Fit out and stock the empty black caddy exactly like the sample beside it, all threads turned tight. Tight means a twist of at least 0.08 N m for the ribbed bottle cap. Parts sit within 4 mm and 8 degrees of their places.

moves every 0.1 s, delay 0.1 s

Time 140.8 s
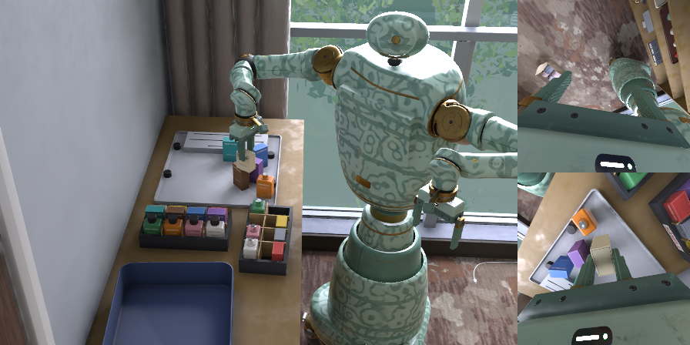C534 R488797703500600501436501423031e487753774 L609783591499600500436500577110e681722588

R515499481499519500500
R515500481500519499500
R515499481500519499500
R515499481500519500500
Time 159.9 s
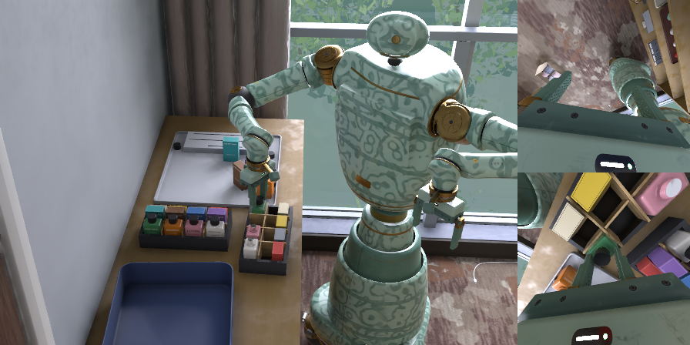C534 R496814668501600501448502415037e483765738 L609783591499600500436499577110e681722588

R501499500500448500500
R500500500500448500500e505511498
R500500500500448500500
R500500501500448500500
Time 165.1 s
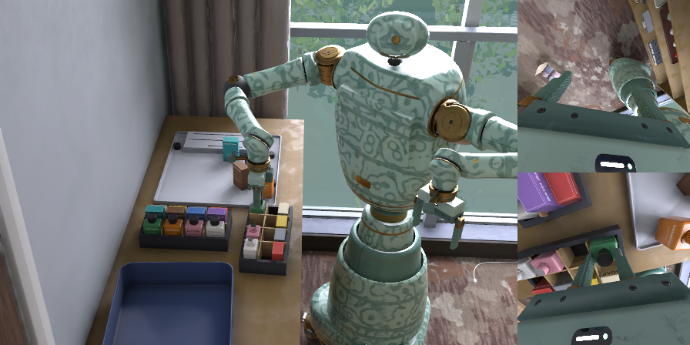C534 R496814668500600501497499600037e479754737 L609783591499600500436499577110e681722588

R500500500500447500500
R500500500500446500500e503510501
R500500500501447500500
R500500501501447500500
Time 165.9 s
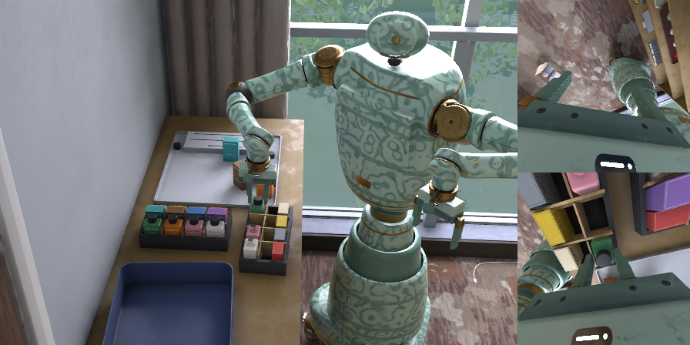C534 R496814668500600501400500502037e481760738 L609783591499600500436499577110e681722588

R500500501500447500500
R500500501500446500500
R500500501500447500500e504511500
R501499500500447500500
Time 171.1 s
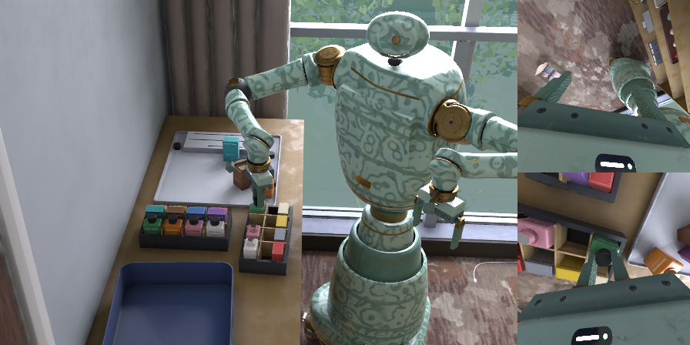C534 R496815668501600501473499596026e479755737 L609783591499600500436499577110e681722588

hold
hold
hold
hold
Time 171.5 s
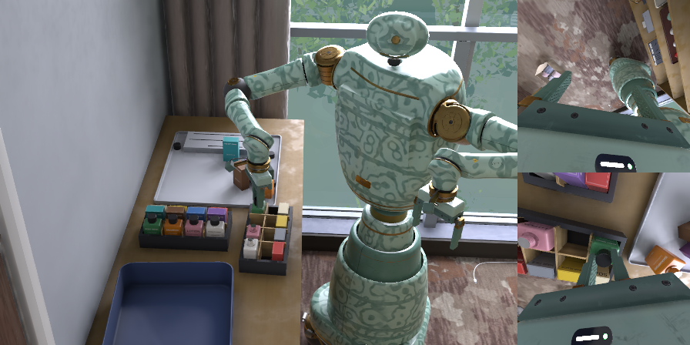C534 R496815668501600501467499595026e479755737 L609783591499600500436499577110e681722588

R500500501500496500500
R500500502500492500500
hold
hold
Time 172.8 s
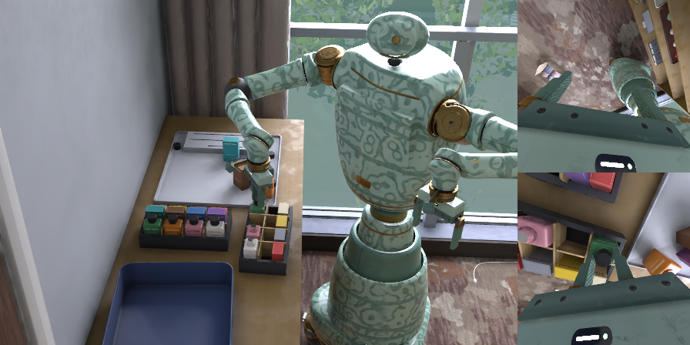C534 R496815668501600501461499592036e479755738 L609783591499600500436499577110e681722588

hold
R500494501
R500484501
R497477505
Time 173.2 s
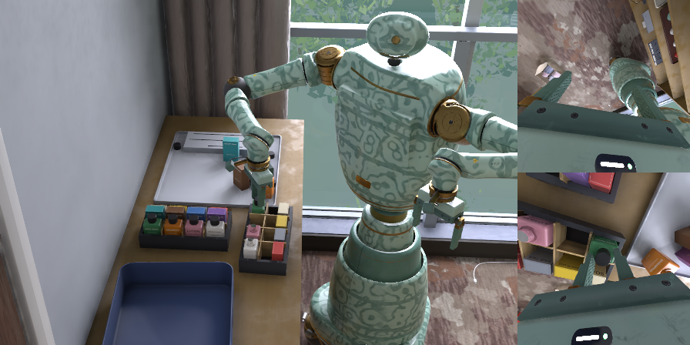C534 R496812668501600501461499592035e479753738 L609783591499600500436499577110e681722588

R491477514
R483484525500500500506
R475495536500501500500
R470504543501503500500
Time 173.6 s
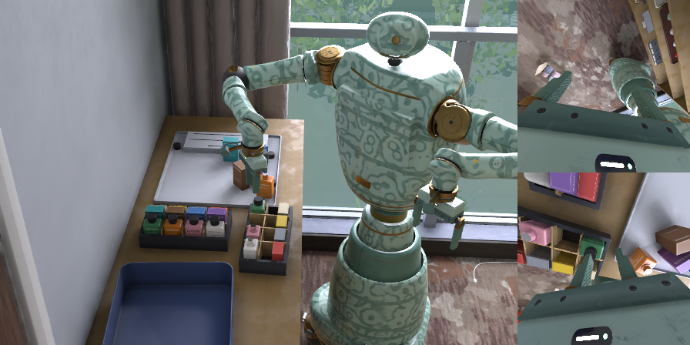C534 R490805676500600501461500592041e478749745 L609783591499600500436499577110e681722588

R469506545501505500500
R469506545500507500500
R469506545500507500500
R469506546500507500500
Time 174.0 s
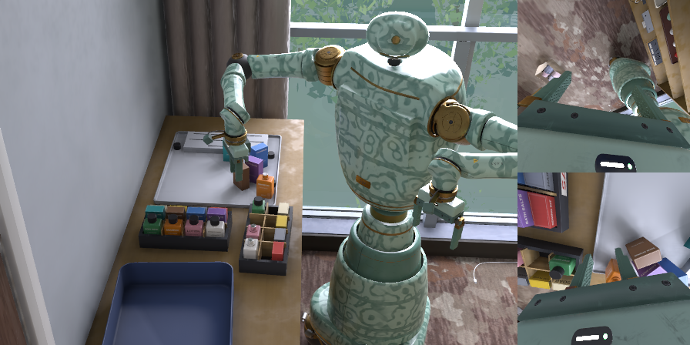C534 R475808699501600501470500595041e483746770 L609783591499600500436499577110e681722588

R469506545500507500500
R469506545501506500500
R469506544501506500500
R469506544500507500500
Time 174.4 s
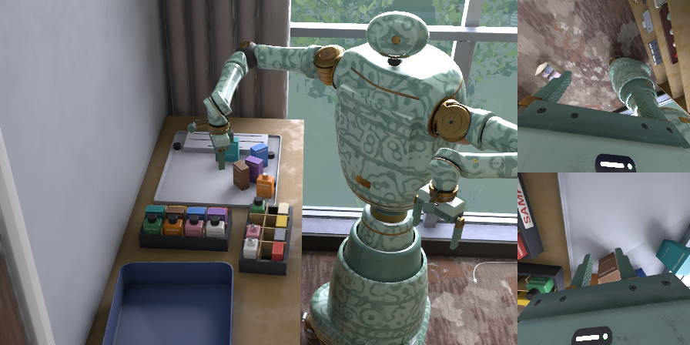C534 R462811719501600501480499598041e490742783 L609783591499600500436499577110e681722588

R469506545500507501500
R469506546500507501500
R470505544500506500500
R469505544500506500500
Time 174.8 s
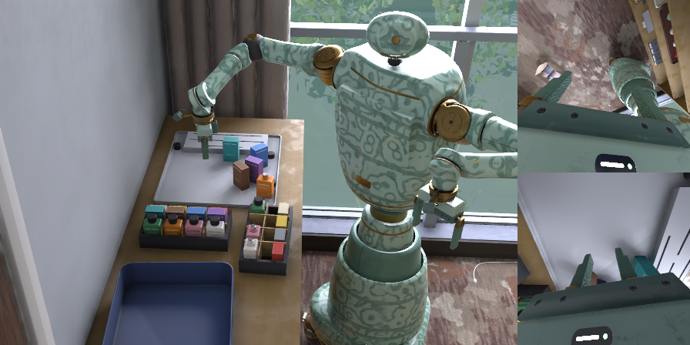C534 R448813739501600500490500599041e494739790 L609783591499600500436499577110e681722588

R470506543500507501500
R470506544501507501500
R469505545501507500500
R469506544500506500500
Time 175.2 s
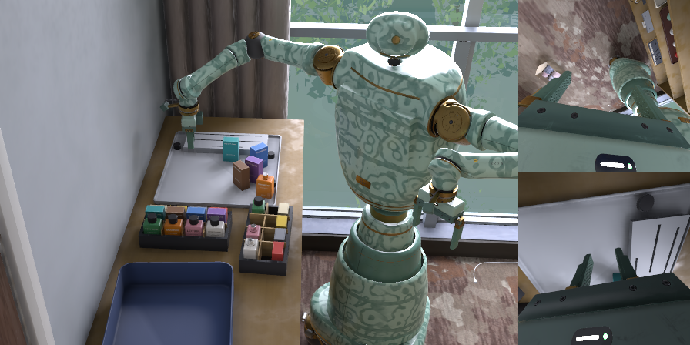C534 R437816756501600501499499600041e495739791 L609783591499600500436499577110e681722588

R470507543500506500500
R474505538
R480504529501502501500
R488503517
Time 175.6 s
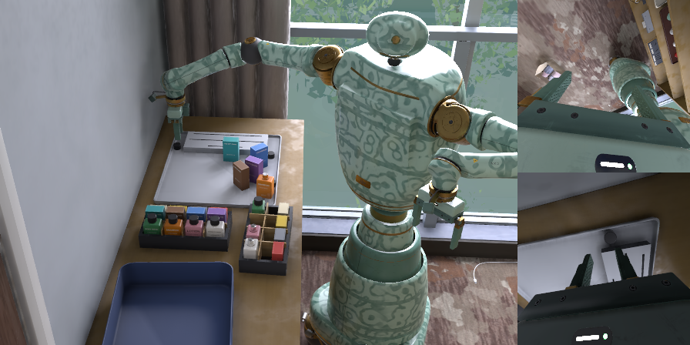C534 R425818774502600500506500600041e493742787 L609783591499600500436499577110e681722588

R495501506
R499500500500500500500
hold
hold
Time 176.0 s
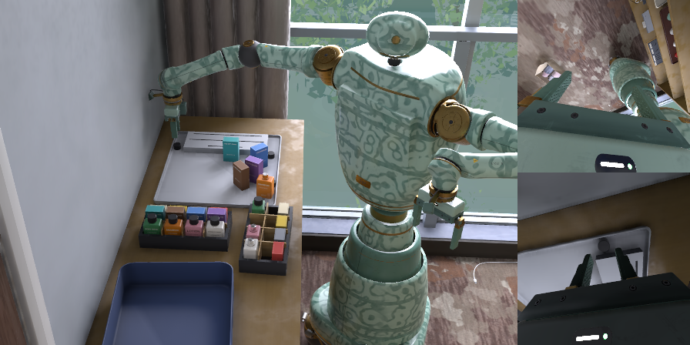C534 R423819777501600500507500600041e491744785 L609783591499600500436499577110e681722588

R500508500
R500518500
R500525500
R500526500
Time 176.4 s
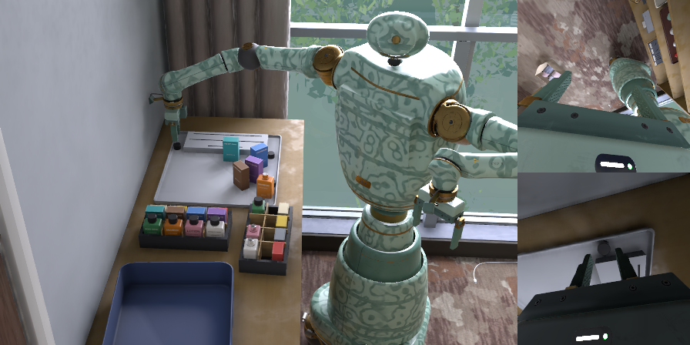C534 R423824777501600500507500600041e491746784 L609783591499600500436499577110e681722588

R501523500
R501517500
R500510500
hold
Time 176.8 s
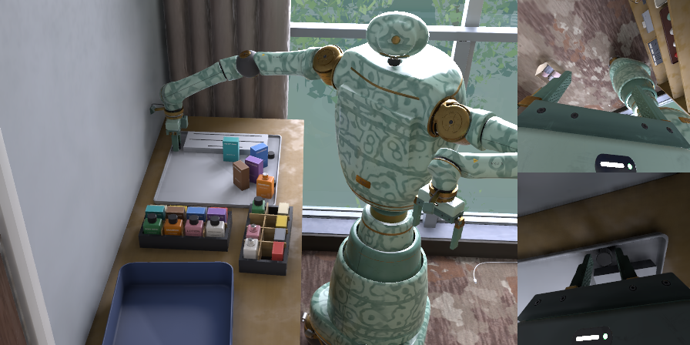C534 R423833777501600500506500600041e489751780 L609783591499600500436499577110e681722588

hold
R501499500500500500481
hold
hold
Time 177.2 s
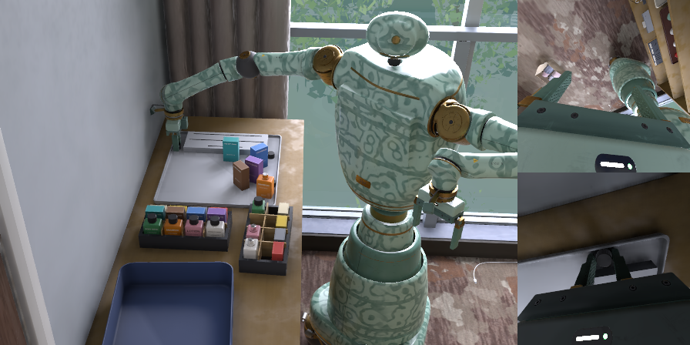C534 R423833777501600500507500600026e489751779 L609783591499600500436499577110e681722588

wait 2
R500500500500500500495
R500498500
R500488500
R500476501
R500461501
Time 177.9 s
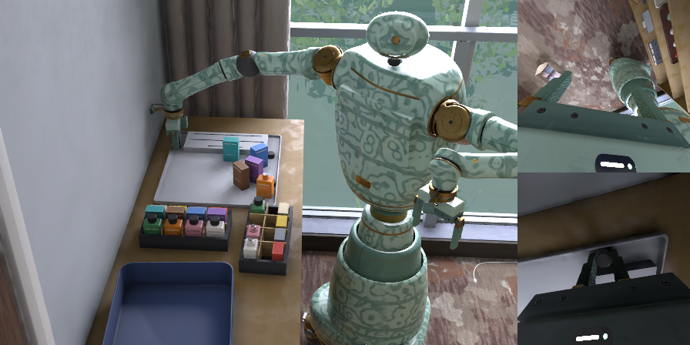C534 R423831777501600501507499600026e489750780 L609783591499600500436499577110e681722588

R501451499
R504450494500500500500
R507456486
R513471472500498500500
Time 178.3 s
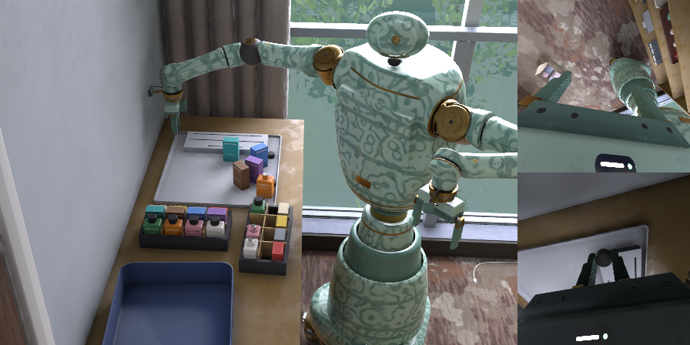C534 R423812776501600501507499600026e492742787 L609783591499600500436500577110e681722588

R519487459500496499500
R521496452500491499500
R522500451499485499500
R521501454499482499500
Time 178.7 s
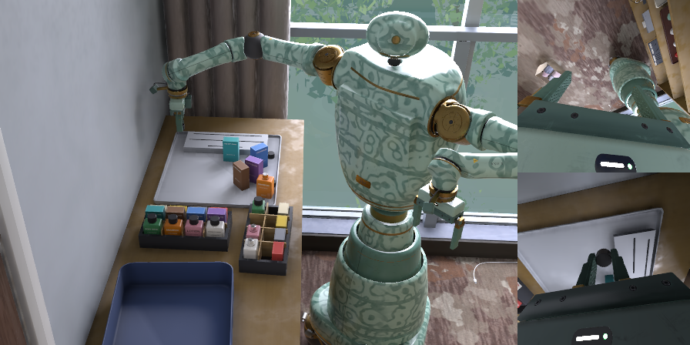C534 R431804757500600501496499600026e494739790 L609783591499600500436500577110e681722588

R520501457500481500500e495502493
R519500458500481500500e493500491
R519500459499481499500e492502489
R519500459499481499500e492508487
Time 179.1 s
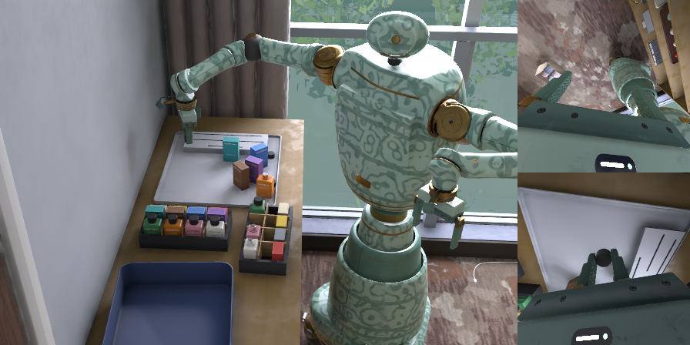C534 R439805738500600501468499595026e491740786 L609783591499600500436499577110e681722588

R518500460500481500500e490508483
R519501460500481500500
R518500459499481500500
R518499459499481500500
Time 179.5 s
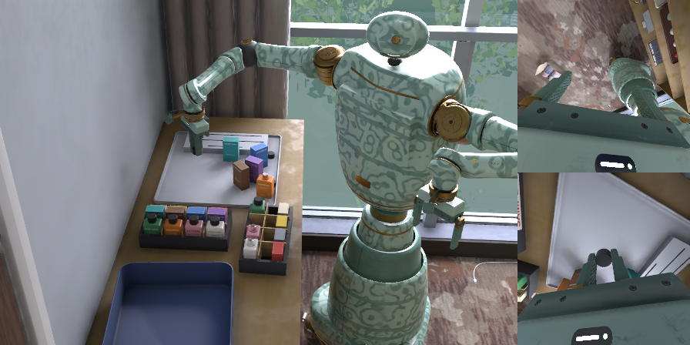C534 R447805720501600501442500582026e487743778 L609783591499600500436500577110e681722588

R519499459500481500500
R519500460500482500500
R519500460500481499500
R518500460500481500500
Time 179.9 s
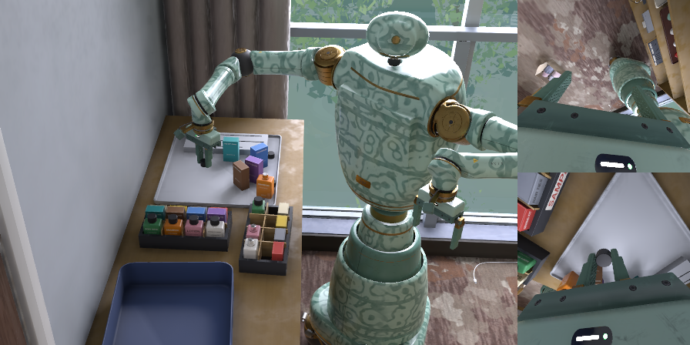C534 R454805704500600501424500565026e483746770 L609783591499600500436500577110e681722588

R518500460499481500500
R519500459499481500500
R519500460500481500500
R519500460500481500500
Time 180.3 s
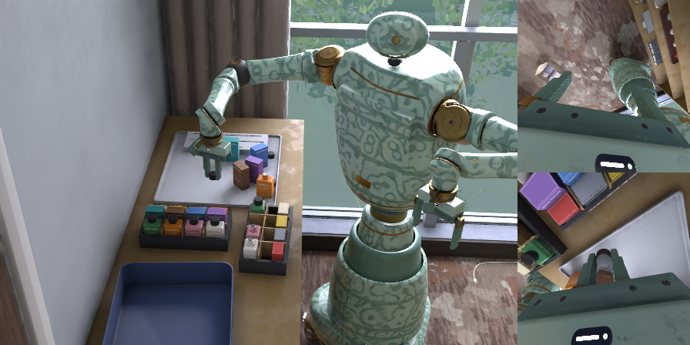C534 R463805684501600500407501536026e479750752 L609783591499600500436500577110e681722588

R518499460499482500500
R518499459499481500500
R519500459500481500500
R519500460500482501500
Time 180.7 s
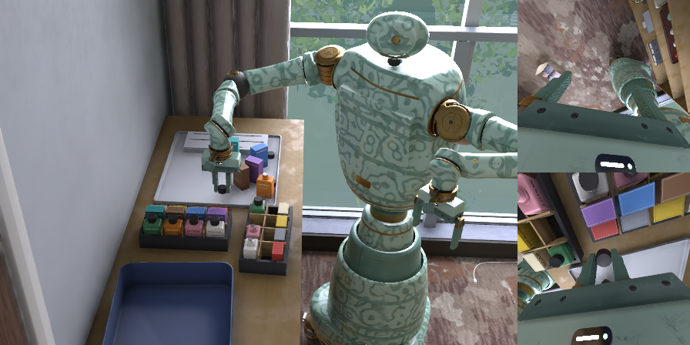C534 R471805666501600500400501508026e479752735 L609783591499600500436500577110e681722588

R519499460499481501500
R519499461499481500500
R519500460500481500500
R519500458500482500500
